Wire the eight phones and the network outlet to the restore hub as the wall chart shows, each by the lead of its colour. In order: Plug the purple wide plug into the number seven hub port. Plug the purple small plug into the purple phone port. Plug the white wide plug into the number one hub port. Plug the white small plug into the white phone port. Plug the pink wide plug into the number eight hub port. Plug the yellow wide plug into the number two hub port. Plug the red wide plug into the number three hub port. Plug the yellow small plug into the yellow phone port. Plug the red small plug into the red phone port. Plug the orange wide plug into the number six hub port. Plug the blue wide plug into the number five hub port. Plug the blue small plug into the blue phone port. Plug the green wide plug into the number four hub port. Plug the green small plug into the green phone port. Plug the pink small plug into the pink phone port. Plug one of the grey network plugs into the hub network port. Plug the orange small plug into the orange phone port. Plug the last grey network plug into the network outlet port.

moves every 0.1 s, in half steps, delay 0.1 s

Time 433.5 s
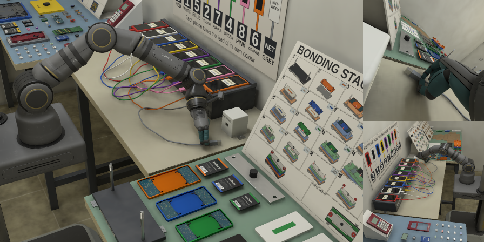C533 R522703530519595475493476403000t514532590i516544592m505537556e441632567

Rm500500498
R500496500
R500492500503500499500
R497484501511496501500m500501499
R495480504523492504500
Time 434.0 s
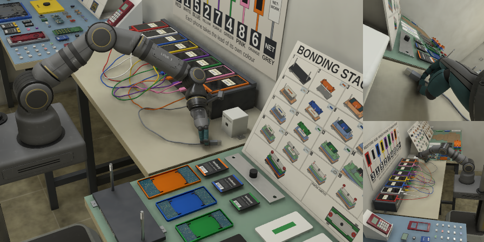C533 R522703530520595476493477403000t514532590i516544592m505537554e441632567

R489480508538486510500
R487484511550484512500
R484488512560482515500
R485490515565482515500t502511494i502489493m500500499
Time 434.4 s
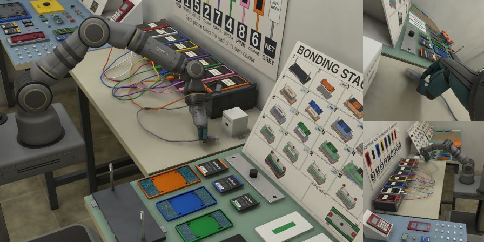C533 R520700532515599499501499400000t514532590i516544592m505538553e438625561

R485492515566482516500t503513492i503487491
R485494515566484516500t503515491i503486490
R485498515564486517500t503517489i503484488
R486500513561488518500t503518488i504483486
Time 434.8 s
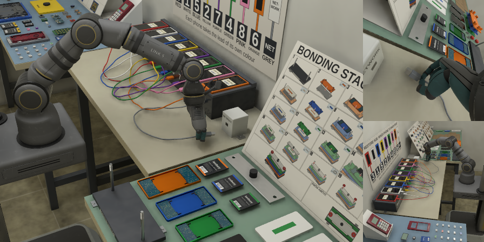C533 R516699536502591542509541409000t514532590i516543592m505538552e436620547

R490504510550490514500t504520486i505481484
R492508507535492511500
R494508506521496507500t503518487i504483486
R498506503511498504500t502515491i503486490
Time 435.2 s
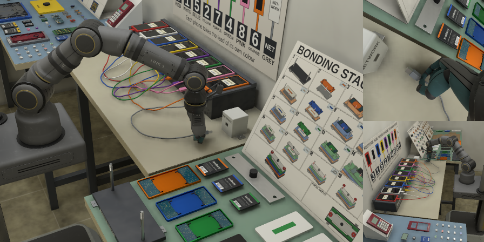C533 R515699538494579561510561422000t514532590i516543591m505538552e438622541

R499502502t502510494i502490493m500501499
Rt502510495i502490494
hold
Rm500500501
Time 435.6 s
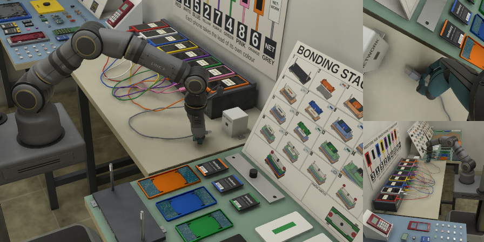C533 R514700539492577564509564424000t514532591i516543592m505539552e439623539

hold
R500500500501500503500
R500500500497500514500
R501500498494500527500
R502502501491500532500
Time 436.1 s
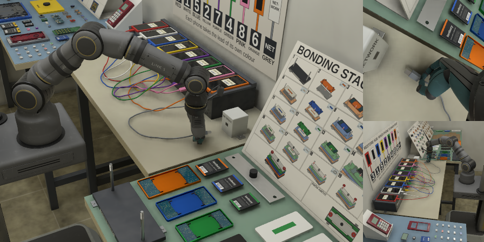C533 R514700539491577564508564424000t514532591i516543592m505538553e439624539

R502502501491500532500
R501502503494500524500
R500500500495498518500
hold
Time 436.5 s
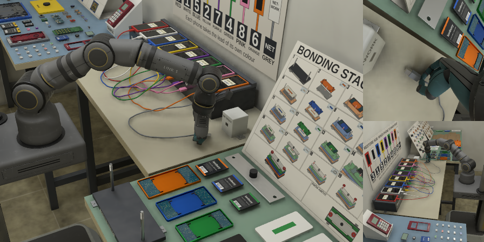C533 R514700539477577560497561421000t514532591i516543592m505538553e446633541

hold
hold
hold
R500498500t502509495i502492494m500499501
Rt501502497i500500497m500500503
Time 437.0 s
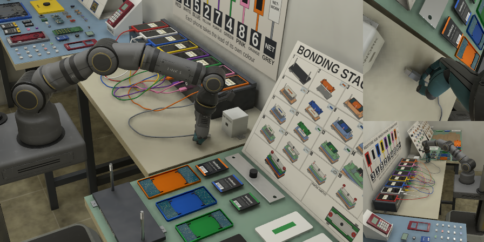C533 R514700539474577559495560420000t514532591i516543592m505538553e448636541

R500496500t501494500i499509499m500497506
R500496500498500499500t501491500i499512500m500499508
R500496500488496489500t500491501i498511501
R499498502477490476500t500495501i499506501
